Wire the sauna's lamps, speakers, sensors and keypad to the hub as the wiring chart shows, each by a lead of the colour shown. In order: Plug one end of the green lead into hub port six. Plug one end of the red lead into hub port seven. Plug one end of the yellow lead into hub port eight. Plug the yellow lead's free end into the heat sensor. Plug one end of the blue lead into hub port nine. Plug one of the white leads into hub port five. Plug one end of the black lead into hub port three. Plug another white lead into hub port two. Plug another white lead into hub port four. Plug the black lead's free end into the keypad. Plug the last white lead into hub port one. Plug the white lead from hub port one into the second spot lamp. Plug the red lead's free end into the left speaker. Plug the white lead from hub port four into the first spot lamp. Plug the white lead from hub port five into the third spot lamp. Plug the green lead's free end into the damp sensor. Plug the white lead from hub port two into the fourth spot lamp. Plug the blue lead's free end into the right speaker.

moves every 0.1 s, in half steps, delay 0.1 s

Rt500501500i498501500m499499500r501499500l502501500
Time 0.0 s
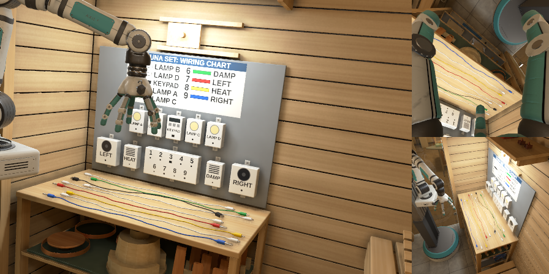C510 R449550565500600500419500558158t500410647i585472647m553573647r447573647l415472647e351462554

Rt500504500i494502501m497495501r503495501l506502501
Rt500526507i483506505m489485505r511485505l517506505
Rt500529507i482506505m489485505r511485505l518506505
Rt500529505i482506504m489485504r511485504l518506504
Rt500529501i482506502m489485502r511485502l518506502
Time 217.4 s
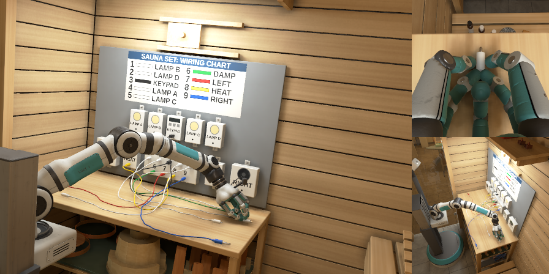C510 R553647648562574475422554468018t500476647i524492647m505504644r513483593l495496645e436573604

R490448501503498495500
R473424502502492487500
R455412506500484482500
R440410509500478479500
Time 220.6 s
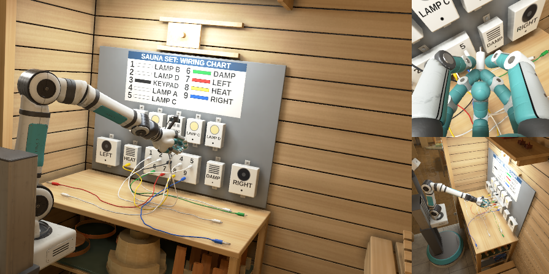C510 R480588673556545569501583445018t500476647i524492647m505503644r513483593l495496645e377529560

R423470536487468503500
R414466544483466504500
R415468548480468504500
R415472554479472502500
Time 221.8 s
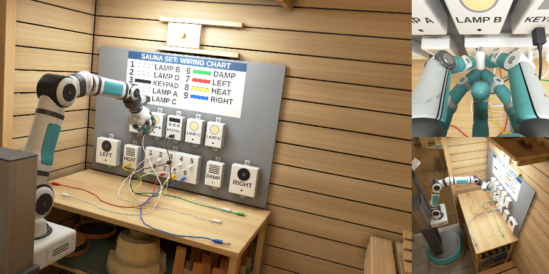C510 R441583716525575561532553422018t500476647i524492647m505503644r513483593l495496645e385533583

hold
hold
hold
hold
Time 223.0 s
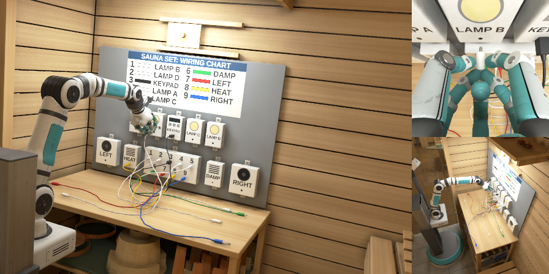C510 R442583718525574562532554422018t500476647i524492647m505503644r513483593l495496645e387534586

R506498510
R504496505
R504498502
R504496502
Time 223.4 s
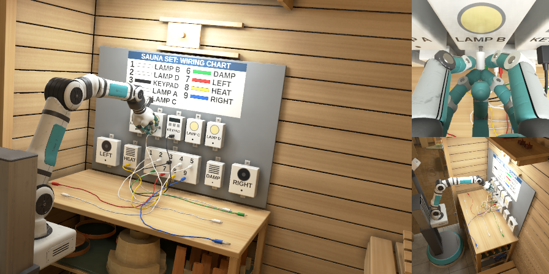C510 R443583720525574562532554422018t500476647i524492647m505504644r513483593l495496645e387535588

R504494505
hold
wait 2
R503496500
R504494502
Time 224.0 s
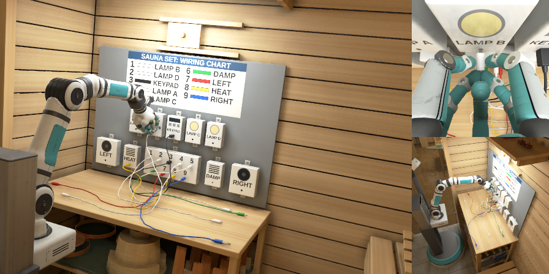C510 R443582721525575562532554422018t500476647i524492647m504505645r513483593l494498645e388535588

R504494502
R505492503503500500500
R505494503515500496500
R504498502525500489500
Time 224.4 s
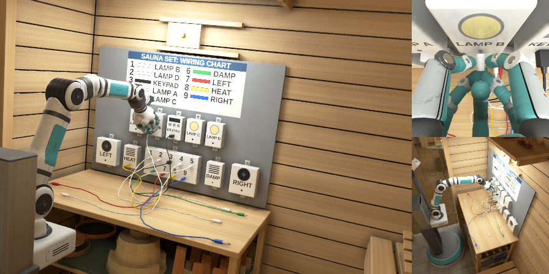C510 R444581721525573563533555423019t500476647i524492647m503506645r513483593l493499645e387535587

R503502500529500488500
R501502502529500488500m494491493
R505500506519500492500
R506498510l510501494
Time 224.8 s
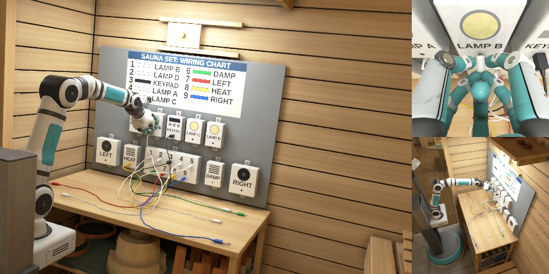C510 R444581722530557576538566435020t500476647i524492647m504507645r513483593l493500645e385533581

R507496515
R508498519m494490492l511499494
R510498521
R509500516
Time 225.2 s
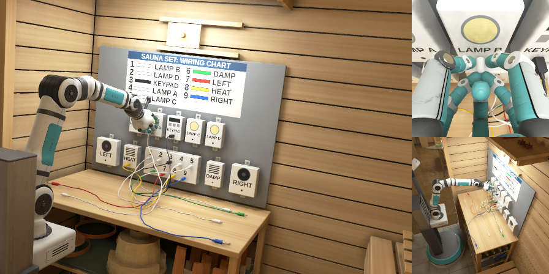C510 R444581723530557576538566435020t500476647i524492647m503509645r513483593l492501645e385533583

R506504508
R503506500
R502506496
R501504492
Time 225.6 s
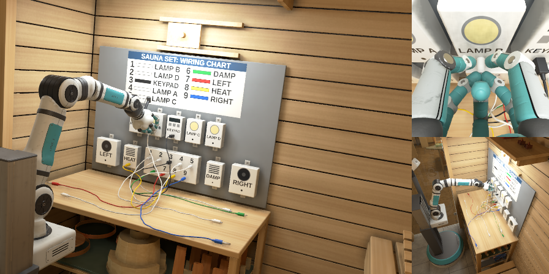C510 R444581723530557577538567436019t500476647i524492647m505506645r513483593l494498645e385533582

hold
Rm492494494l509504494
Rm493494494l508505494
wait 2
Rm494494494l508505493
R500496494
hold
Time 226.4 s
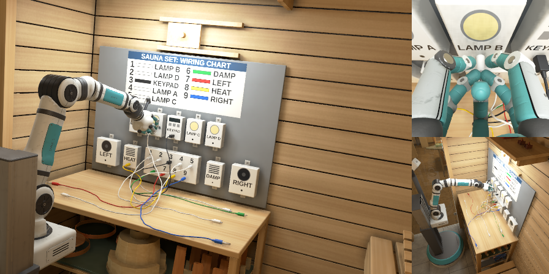C510 R444582722530556577538567436019t500476647i524492647m506504644r513483593l495496644e385533581

hold
Rm504506501l493498501
hold
Rm505506501l493497501
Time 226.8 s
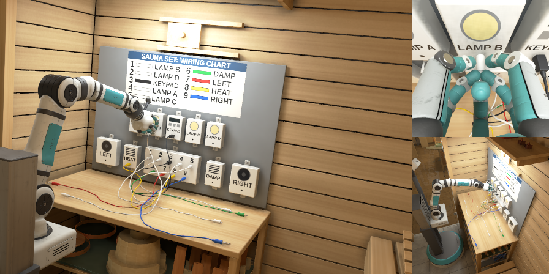C510 R444582722530556577538567436021t500476647i524492647m508507644r513483593l491495644e385532581

R500498497m504507502l491498502
Rm501504502l495500502
hold
Rm499501501l500501501
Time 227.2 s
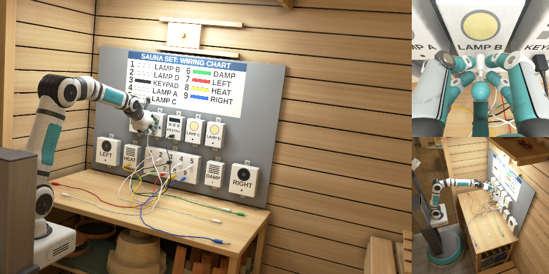C510 R444582722530556577538567436025t500476647i524492647m510513646r513483593l484494647e385532581

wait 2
R491480477503500500500
R478462456503500497500
R457456440498492494500
R440468441492482491500
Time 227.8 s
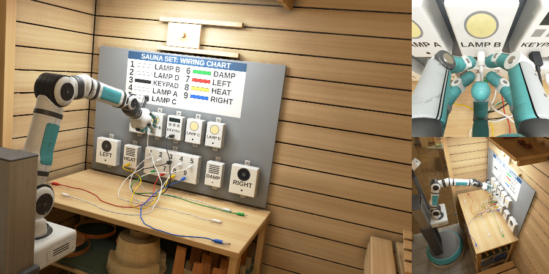C510 R438575714530555578541566437025t500476647i524492647m510514646r513483593l485495647e380530572

R433492455487474490500
R432516469482472491500
R436526481482470491500
R440530485482468491500
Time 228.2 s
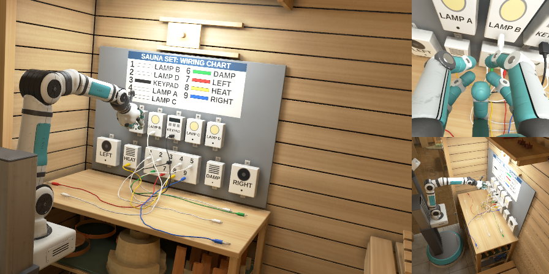C510 R425577707520561577556557440025t500476647i524492647m510514646r513483593l485495647e377529563

R442530487484468493500
R446530488485468494500
R448530489485468494500
R448532489485468494500
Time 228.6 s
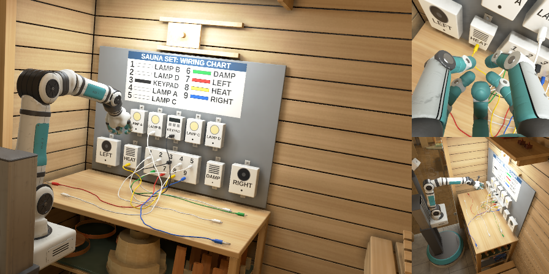C510 R412584704506569572573546449025t500476647i524492647m510514646r513483593l485495647e376529563

R451532489486466496500
R454534489487466498500
R455534491490466498500
R455534491490466498500
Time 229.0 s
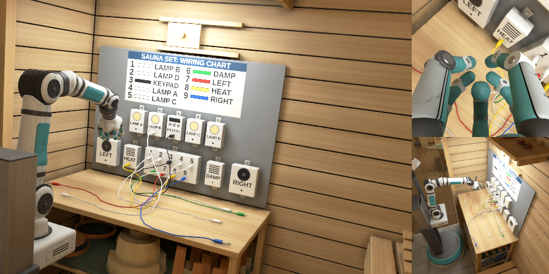C510 R400592702492576564585539465025t500476647i524492647m510514646r513483593l485495647e377529565

R457536489489466499500
R458538491490464501500
R460540490494464502500
R460542490494464502500
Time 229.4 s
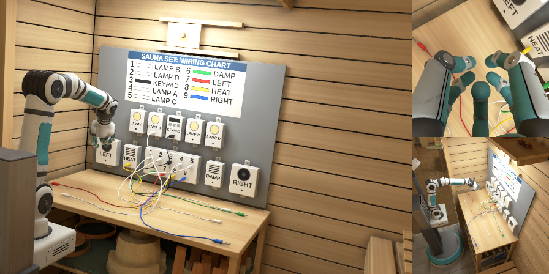C510 R390600700476581554592536487025t500476647i524492647m510514646r513483593l485495647e378530570

R461542488494466505500
R463546490494466505500
R463548490495464507500
R461550491495464510500
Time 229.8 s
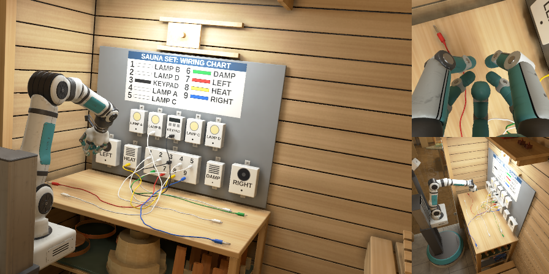C510 R381611698461582542592538510025t500476647i524492647m510514646r513483593l485495647e380531578

R463554490496466511500
R461558488498468513500
R461562488497468515500
R461564488497468515500
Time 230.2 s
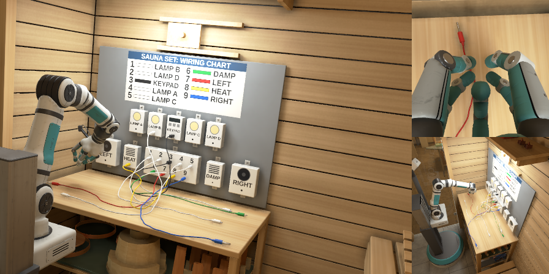C510 R371623696445579528583547532025t500476647i524492647m510514646r513483593l485495647e383535589

R467556489498476513500
R474544491496484508500
R486522493
R496506495498498501500
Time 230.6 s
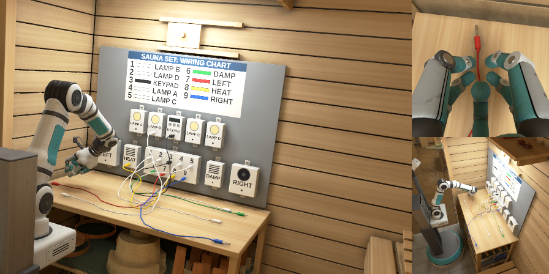C510 R364635694435575516573554543025t500476647i524492647m510514646r513483593l485495647e384539597

hold
hold
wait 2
R502496499
hold
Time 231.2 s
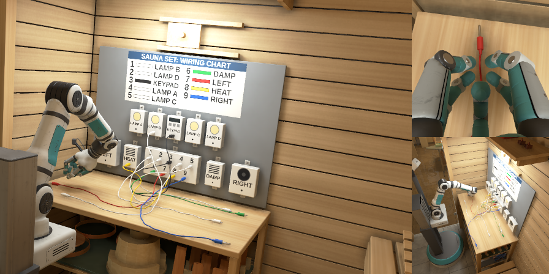C510 R364635694435574515572554543025t500476647i524492647m510514646r513483593l485495647e384539597

R502498499
hold
hold
hold
R477510504501498502500
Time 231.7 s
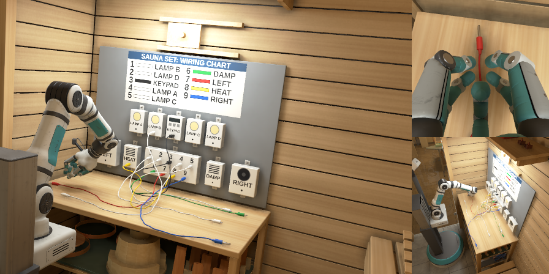C510 R364635694435574515572554543025t500476647i524492647m510514646r513483593l485495647e384539597

R452520509501496502500
R447526508500496500500
R457526508500496500500
R470530505500496500500
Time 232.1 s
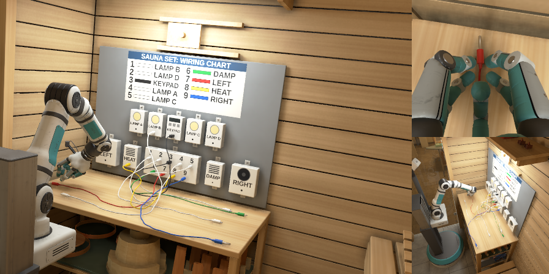C510 R353641696434574513571554545025t500476647i524492647m510514646r513483593l485495647e381541602

R483532501
R493524498501498502500
R499512498
hold
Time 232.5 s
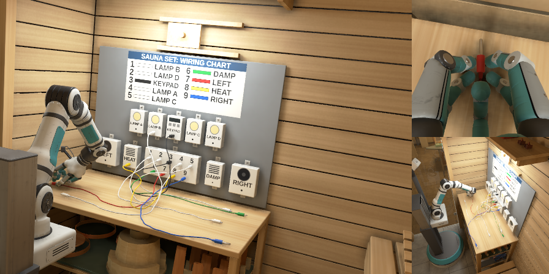C510 R351647697434574512570555547025t500476647i524492647m510514646r513483593l485495647e381543605

hold
hold
Rm495494499l508503498
hold
Rm495493499l509503498
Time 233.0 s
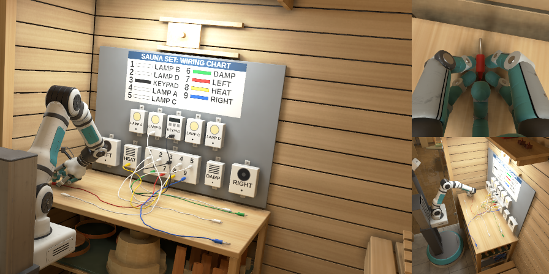C510 R351647697434574513570555547022t500476647i524492647m507510646r513483593l490496645e381543605

Rm494492497l508503497
hold
Rm493491494l509504495
Rm491489491l512505493
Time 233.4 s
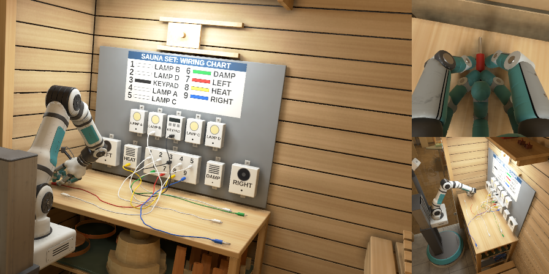C510 R351647697434574513570554547018t500476647i524492647m504505645r513483593l494497645e381543605

Rm489489490l512506492
Rl513508490
Rm487491490l513510490
Rm485492490l513511490
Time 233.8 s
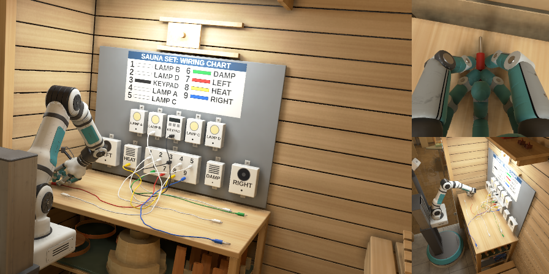C510 R351647697434574513570555547018t500476647i524492647m505504645r513483593l495497645e381543605

hold
Rm494494494l507503495
Rm493491492l510504493
hold
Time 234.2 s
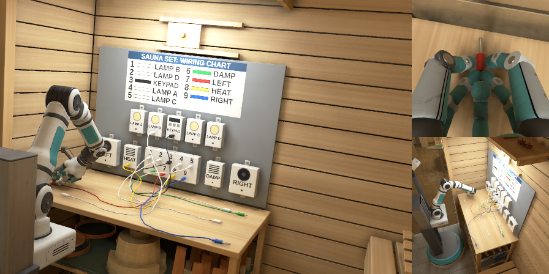C510 R351647697434574513570555547018t500476647i524492647m505504645r513483593l495497645e381543605

Rl509505493
hold
hold
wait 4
R502480496504500499500
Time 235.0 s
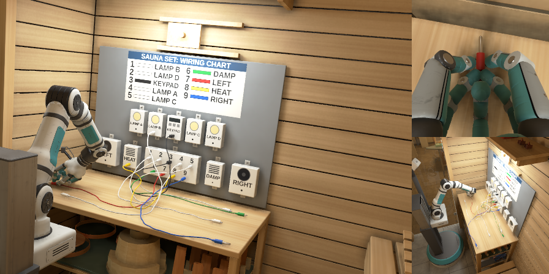C510 R351647697434574513570554547018t500476647i524492647m505504645r513483593l495496645e381543605

R502462496507502499500
R504450499511512501500
R508448501515522503500
R508454501514528504500
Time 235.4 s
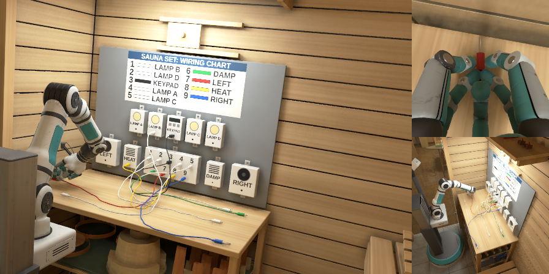C510 R352639697435573522573552546018t500476647i524492647m505504645r513483593l495496645e380538596

R508464504514532504500
R512472508512534505500
R513474510512534505500
R516478510511534504500
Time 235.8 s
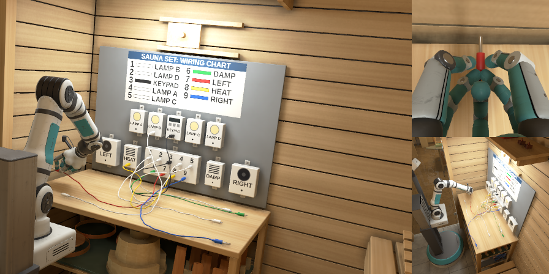C510 R354631700442566547581550530018t500476647i524492647m505504645r513483593l495496645e379534586

R516480513511534504500
R517482514508536504500
R517484514507536502500
R517486517507536502500
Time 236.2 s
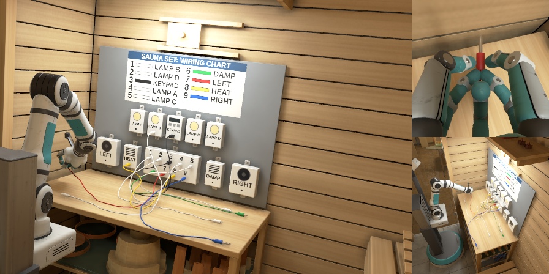C510 R358627704453562563585551513018t500476647i524492647m505504645r513483593l495496645e377532579

R518488519505536503500
R518490519503536503500
R520492520501536502500
R518494521500536503500
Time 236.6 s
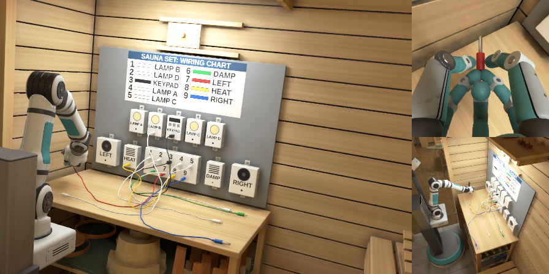C510 R362625709471560575584553491018t500476647i524492647m505504645r513483593l495496645e375531577

R518494521498536504500
R519494523498536504500
R519494523497536503500
R519496526495536504500
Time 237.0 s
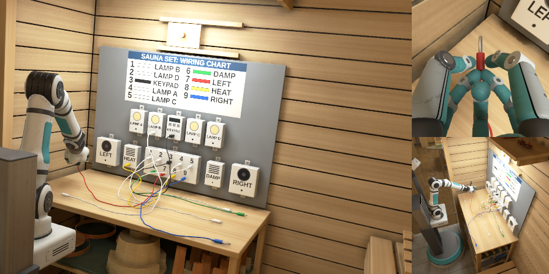C510 R367625714491560579577555467018t500476647i524492647m505504645r513483593l495496645e374532580

R519496526494536505500
R519496526492534506500
R519496526491534508500
R520498530491534511500
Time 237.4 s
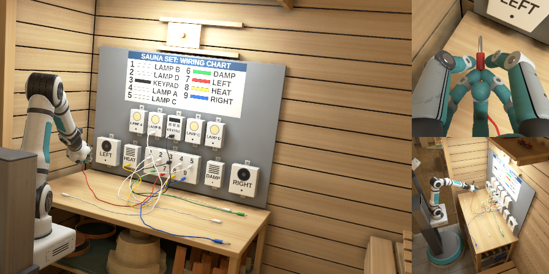C510 R372625721511566575560555443018t500476647i524492647m505504645r513483593l495496645e372533586

R519500531491534511500
R519502531491532511500
R521504534491530511500
R525508545494524508500
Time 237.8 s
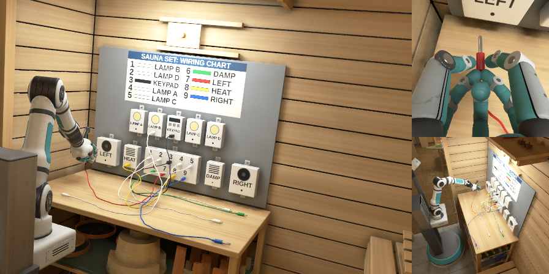C510 R375626728521572566542555428018t500476647i524492647m505504645r513483593l495496645e371538596

R524510550497516505500
R516506531500508503500
R506500508
hold
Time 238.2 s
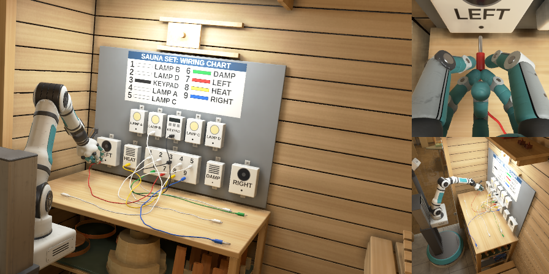C510 R379629736525575562532554422018t500476647i524492647m505504645r513483593l495496645e371542603

hold
hold
R505498506
R509498514
